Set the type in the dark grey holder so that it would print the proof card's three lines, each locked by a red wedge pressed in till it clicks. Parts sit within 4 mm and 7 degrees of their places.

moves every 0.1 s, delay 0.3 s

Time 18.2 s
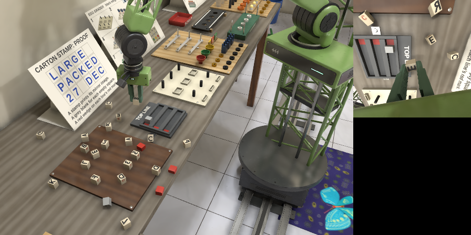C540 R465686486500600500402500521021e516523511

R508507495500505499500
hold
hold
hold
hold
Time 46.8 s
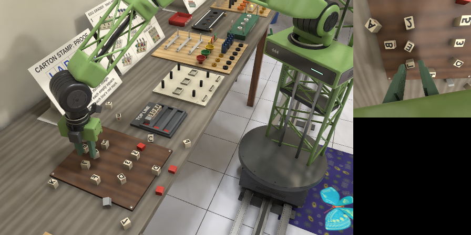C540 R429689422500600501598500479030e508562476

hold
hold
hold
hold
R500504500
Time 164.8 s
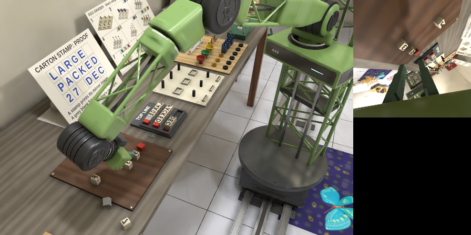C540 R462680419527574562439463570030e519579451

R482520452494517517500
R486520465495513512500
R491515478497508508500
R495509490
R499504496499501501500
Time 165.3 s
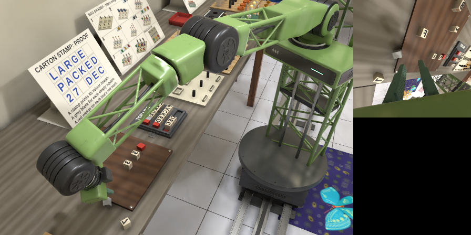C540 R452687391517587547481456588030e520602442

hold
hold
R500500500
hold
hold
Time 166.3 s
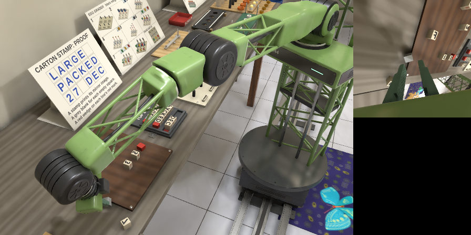C540 R451690386515589544486458590030e520611440

R502515505
R502513505
R501509503
hold
R500502501
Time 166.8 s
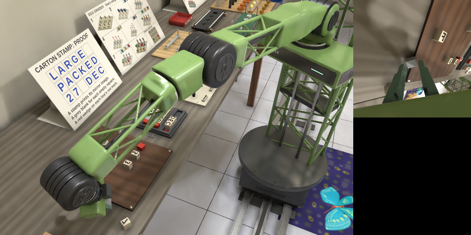C540 R451697388515588544485458589030e519612440

R500500500500499500481
R500499500
hold
hold
hold
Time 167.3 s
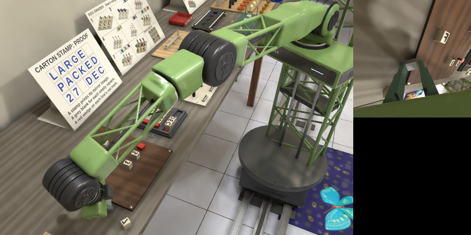C540 R451699389514588545484458589022e519612441

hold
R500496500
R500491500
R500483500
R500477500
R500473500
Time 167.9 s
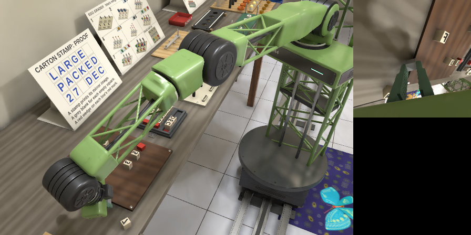C540 R451697389514588545484458589021e519610441

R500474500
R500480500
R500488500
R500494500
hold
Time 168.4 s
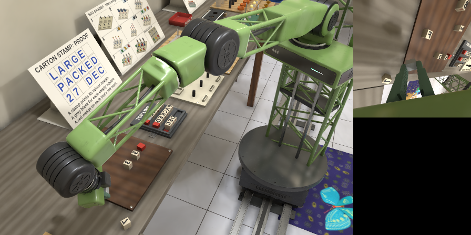C540 R451685389514588544484458589022e520604441

hold
hold
B496498500
B485492500
B471485501
R500498501499500500500 B463481501
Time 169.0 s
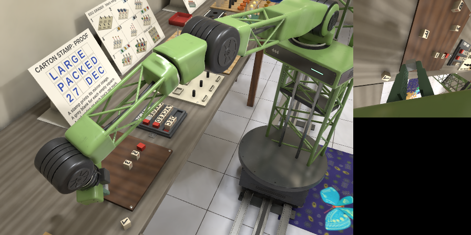C540 R451683389514588545484458589021e520602442

B466482501
B478489500
hold
hold
R500501500
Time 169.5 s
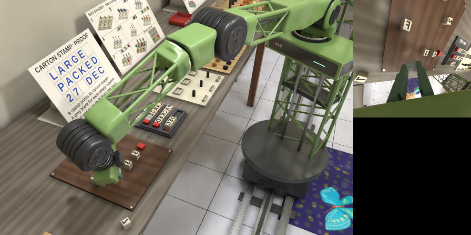C540 R459683404514589544484458589021e527602455

hold
hold
hold
R504500508498497499500
R508499516496493498500
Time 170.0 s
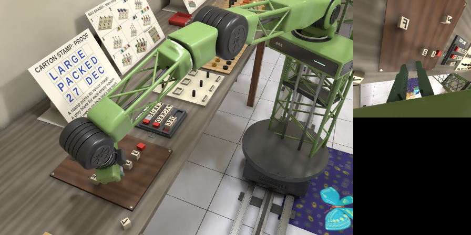C540 R459683404514589544484458589021e528601457

R513495525494491497500
R515497528492489496500
R516495530492488495500
R518495534491487495500
R520497539490485496500
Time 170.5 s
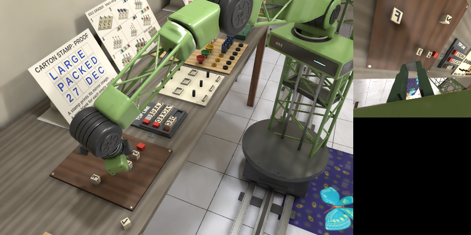C540 R464683413513591539470466589021e530578464

R523496543489484496500
R525497547489483496500
R526499551489482497500
R528500554488481498500
R529501555488481499500
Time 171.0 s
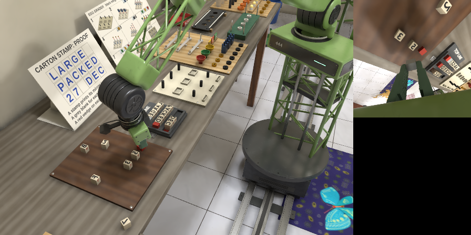C540 R474681432511596527447483583021e534554475

R529504555489481501500
R529506554491482502500
R527511552492483503500
R524516547493485503500
R518515535495489503500
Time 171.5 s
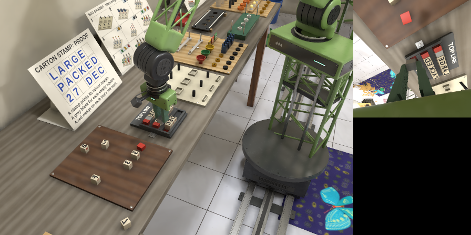C540 R490683464505600508419500558021e539525499

R511512522498493502500
R505507510499496501500
R502502503500499500500
R500500500
hold
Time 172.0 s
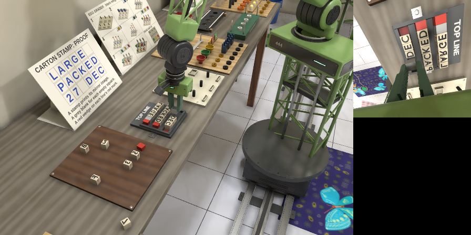C540 R498690480500600500410500543021e537521506

hold
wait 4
R499500500
hold
hold
hold
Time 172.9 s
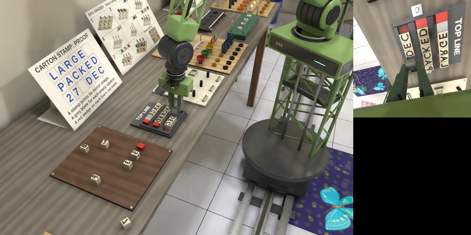C540 R498690480500600500409500542021e537521506

R500502500
R500505500
R500509499
R500512499
R500513499
R500512499
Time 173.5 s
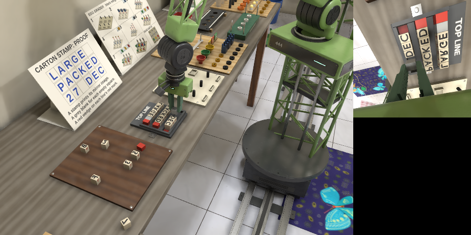C540 R498691480500600500409500542021e536522506

R500509499
R500506500
R500503500
hold
hold
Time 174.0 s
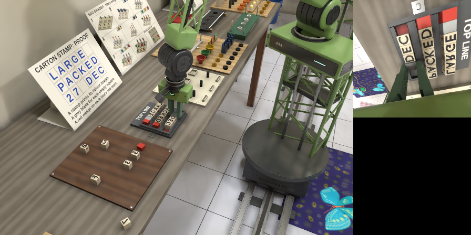C540 R498697480500600500409500542021e533527504

hold
R500500500500500500510
R500500500500500500509
hold
hold
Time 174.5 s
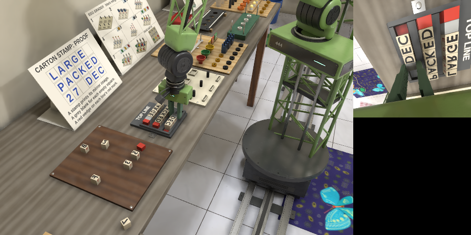C540 R498698480500600500409500542021e533527503

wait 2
R500494500
R499487500
R498479495500498500500
R496476488500496500500
R492480473500492500500
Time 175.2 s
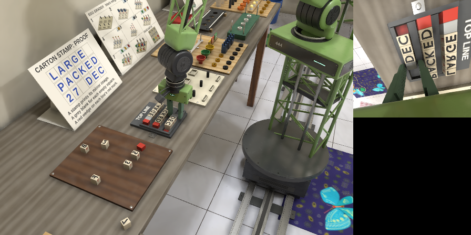C540 R498695480500600500409500542030e534525504

R487488458500488500500
R482494445500485500500
R481495440500484500500
R480496438500483500500
R480499438499482500500
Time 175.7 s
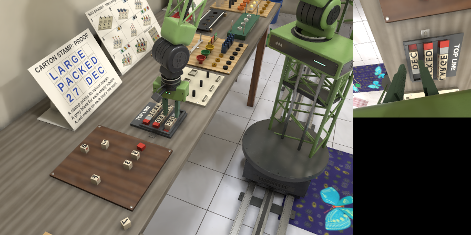C540 R492687463500600500404500526030e539524499

R480499438499482500500
R480499438499483501500
R480500437499483501500
R480501438499482500500
R480502438500482500500
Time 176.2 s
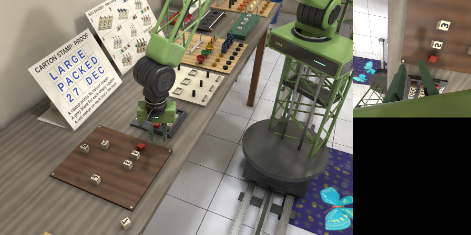C540 R482685430500600500400500494030e540537483

R480503438500482501500
R480506438499483501500
R480508439499483500500
R481512443499484500500
R483514449499486501500
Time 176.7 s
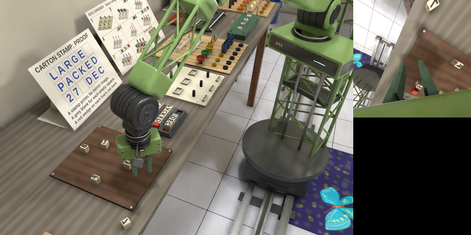C540 R473685400500600501406500465030e539554470

R487513461499489501500
R491511472499492501500
R494506486499496500500
hold
hold
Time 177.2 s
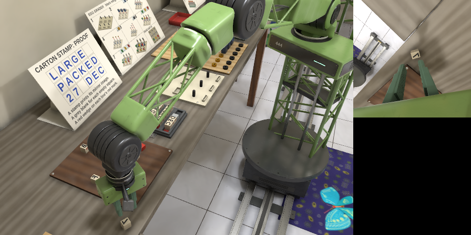C540 R465691374500600501418501443030e536585455

R500500500
hold
hold
hold
R500504500
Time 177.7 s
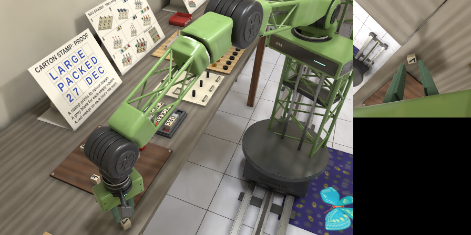C540 R464692371500600500419500441030e536591454

R500509500
R500515500
R500518500
R500517500
R500512500
R500505500
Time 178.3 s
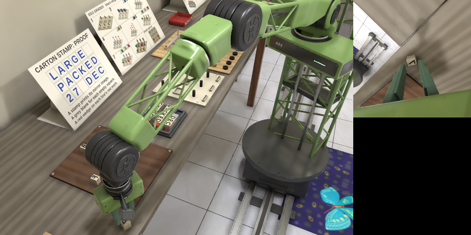C540 R464696371500600500419500441030e535593453

hold
R500500500500500500481
hold
hold
hold
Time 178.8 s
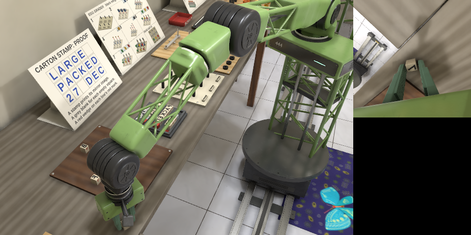C540 R464701371500600500419500441030e535596453

hold
hold
R500494500
R500488500
R501478504500501500500
R503473509500502500500
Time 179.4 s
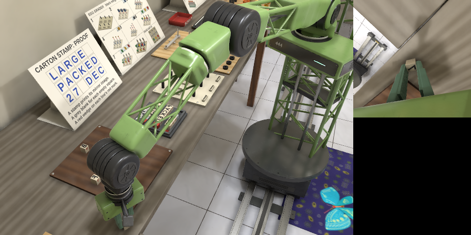C540 R464701371500600500419500441021e535596453

R507470522500506500500
R512474536500510500500
R515480548500513500500
R518485555501515500500
R519491558501516499500
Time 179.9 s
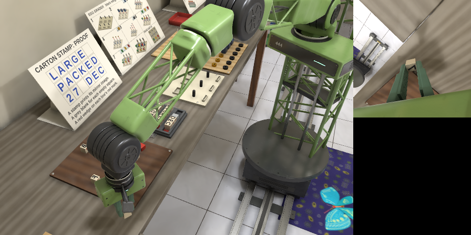C540 R466689378500600500416500446021e537575459

R520494559501516499500
R519497559501516499500
R520498558501516500500
R519499559501516500500
R520500559500516499500
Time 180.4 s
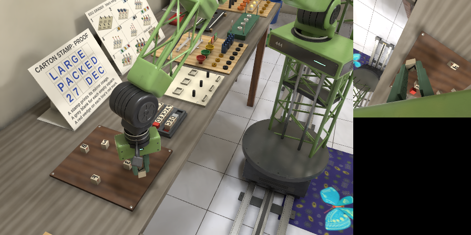C540 R476683408500600499404499472021e540547474

R519500559500516499500
R519500559501516499500
R519501559501516499500
R519503559501516500500
R519505558501515500500
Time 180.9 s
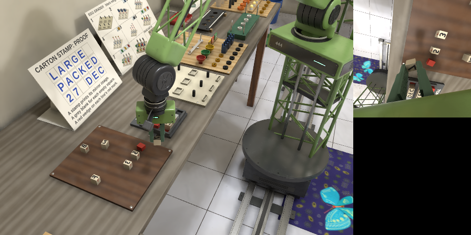C540 R485682436500600499400500498021e541532487

R519507557501515499500
R518511555500515499500
R516515550500514500500
R512513537501510500500
R508509524501506500500
